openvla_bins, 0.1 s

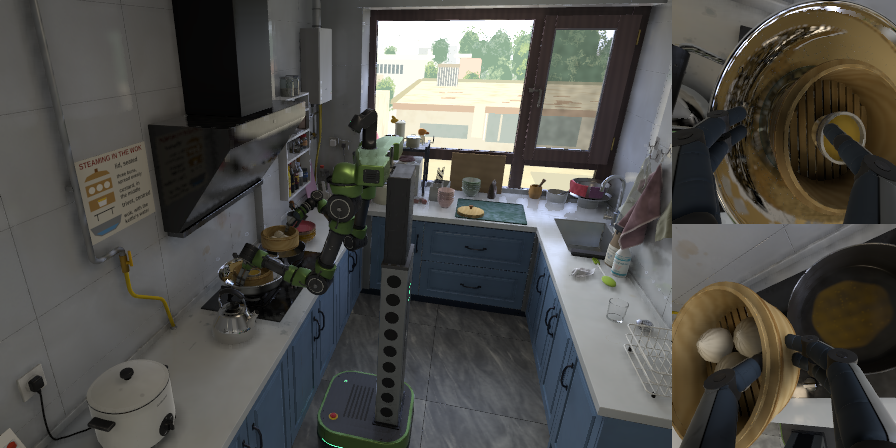R -266 32 2479, -60 78 19, 33 2 94, 6, tips 0 -12 144, 12 8 146, -12 14 145. L -448 259 2189, -34 74 58, 23 -53 82, 85, tips 0 53 145, 12 -49 147, -12 -49 147. Base. Camera 1437, 0 -92 -38

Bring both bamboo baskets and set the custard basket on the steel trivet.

128 128 128 128 128 128 0 128 128 128 128 128 128 128 128 128 130 122 130 124 129 131 170 128 127 128 128 128 128 128 128 128 128 128 128
